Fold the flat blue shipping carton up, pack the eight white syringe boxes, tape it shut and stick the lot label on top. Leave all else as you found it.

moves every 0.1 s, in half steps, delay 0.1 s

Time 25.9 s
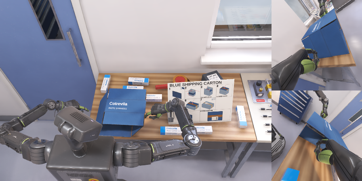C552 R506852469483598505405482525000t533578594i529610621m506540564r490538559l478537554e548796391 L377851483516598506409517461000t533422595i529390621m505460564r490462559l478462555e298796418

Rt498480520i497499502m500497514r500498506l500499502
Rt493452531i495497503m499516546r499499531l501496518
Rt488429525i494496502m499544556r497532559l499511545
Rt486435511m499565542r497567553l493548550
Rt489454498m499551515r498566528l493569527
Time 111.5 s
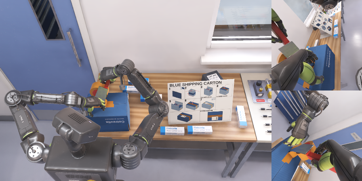C552 R440772483488592536401487501017t518531624i521565625m504561624r487558621l472560609e510785439 L420808455500600500418500443060t515490624i521416625m504416625r488415622l472413609e324755445

Rt498523491
R496502498t498524491
R490494497t498525490i500486496m500494498
R485486497t498527489i500485496
R480480497499500498500m501493498
R470480497500500503500t501526489m501491496
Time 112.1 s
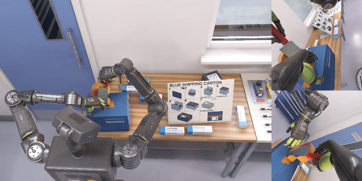C552 R438771483489593536401488501017t515532624i522564625m503563624r487558621l472560609e508783440 L420808455500600500418500443060t515490624i521416625m504416625r488415622l472413609e324755445

R463482498502500509500t503525491i499489496
R458490497502500513500t503522492m500490496
R453492498501502517500t503521492i498490496m500491496
R462492499501500514500t504520493i498491497
R482494499500500507500i499491497
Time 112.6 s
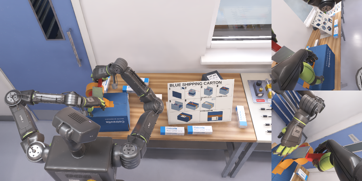C552 R428768484482592535402480501017t513532624i522563625m504564625r487558621l472560609e503783443 L420808455500600500418500443060t515490624i521416625m504416625r488415622l472413609e324755445

Rt503522491i499488496
Rt503524491i499487496m500490496r500501501
Rt503525490
R502500493t504527489i500485495
R503508488501500502500t504526489r500499500
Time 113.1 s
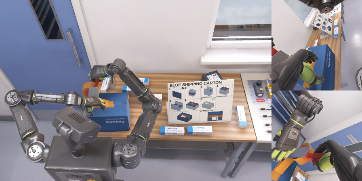C552 R425768484480591535403478501017t515532624i521564626m504563625r487559622l472560609e502784443 L420808455500600500418500443060t515490624i521416625m504416625r488415622l472413609e324755445

R503514488t504526490i499486495
R502516493
R500512497501500494500t503524491
R500510500501500484500
R505512504498500481500
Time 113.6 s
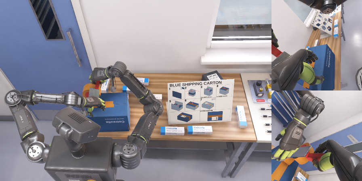C552 R426771482480591537402479501017t515533624i521565626m503563625r487558622l472560609e503786442 L420808455500600500418500443060t515490624i521416625m504416625r488415622l472413609e324755445

R518512504498500487500t503522491i500487495m501491496
R530512503498500491500t503524491i500486496
R535512503t502526489i500485495m501491497
R537510499t502532486i499483495m501491497
R536508498499500496500t501533485i499482494
